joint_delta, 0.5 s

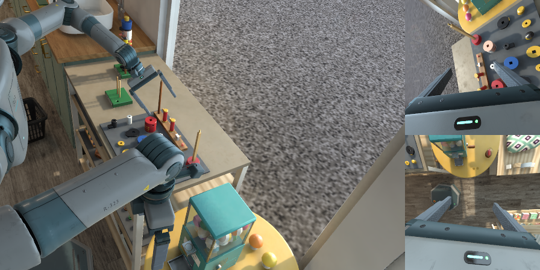R joints 3 116 7 117 118 -87 27, 408 -496 482, 0 0 -100, 0 -100 0, 128. L joints 80 64 -96 118 57 -42 -24, 642 266 244, 55 -35 -76, -83 -10 -55, 128. Torso joints 896. Base. Camera 284 -872 1168, 35 66 -67, 93 -33 16

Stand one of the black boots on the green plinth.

R499500500500500500500500 L471543450510609307554500 B500500500
